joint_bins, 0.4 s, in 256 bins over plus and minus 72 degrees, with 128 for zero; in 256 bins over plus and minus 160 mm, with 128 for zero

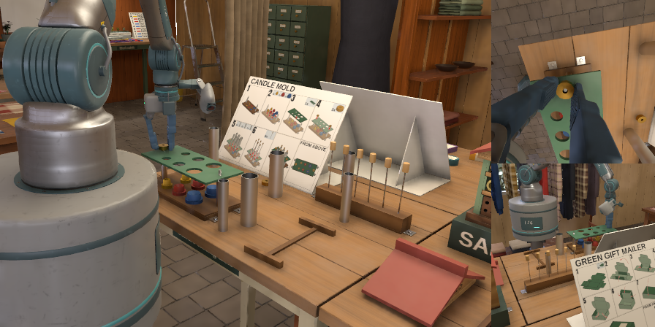R joints -64 46 101 0 32 156, 280 503 116, 0 1 -100, 100 -3 0, 27. Torso joints 283. Base. Camera 60 -791 522, 31 89 -33, 95 -32 3

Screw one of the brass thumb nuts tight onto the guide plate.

128 128 129 128 128 142 0 128 128 128 128
